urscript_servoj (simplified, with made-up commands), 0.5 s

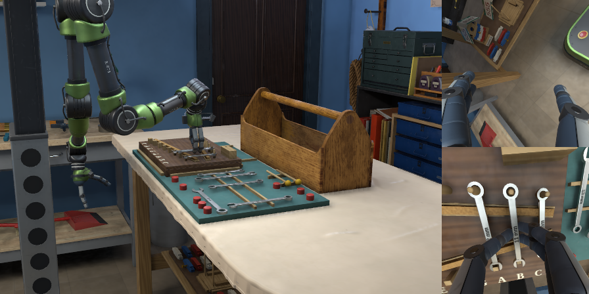R joints -21 8 99 31 -91 116, 489 -21 1039, 3 -10 -99, -2 -99 10, 5, tips 0 -11 145, 12 11 147, -12 11 146. L joints 87 -5 59 -3 -71 -63, 161 451 744, 54 2 -84, -74 -47 -49, 126, tips 0 75 145, 12 -74 147, -12 -74 147. Torso joints 833. Base. Camera -150 -1919 1528, 35 91 -23, 93 -36 0
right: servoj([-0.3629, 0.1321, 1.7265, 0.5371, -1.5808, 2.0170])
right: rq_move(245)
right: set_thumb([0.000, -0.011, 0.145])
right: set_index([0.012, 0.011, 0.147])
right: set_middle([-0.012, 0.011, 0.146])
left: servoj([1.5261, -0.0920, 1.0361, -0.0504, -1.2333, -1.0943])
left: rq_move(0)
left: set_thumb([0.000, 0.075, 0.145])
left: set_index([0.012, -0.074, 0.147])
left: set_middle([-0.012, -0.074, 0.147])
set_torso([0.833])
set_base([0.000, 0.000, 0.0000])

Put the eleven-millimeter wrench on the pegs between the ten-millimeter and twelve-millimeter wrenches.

right: servoj([-0.3599, 0.1386, 1.6929, 0.5422, -1.5717, 2.0098])
right: rq_move(244)
right: set_thumb([0.000, -0.012, 0.145])
right: set_index([0.012, 0.012, 0.147])
right: set_middle([-0.012, 0.012, 0.146])
set_base([0.000, 0.000, 0.0002])
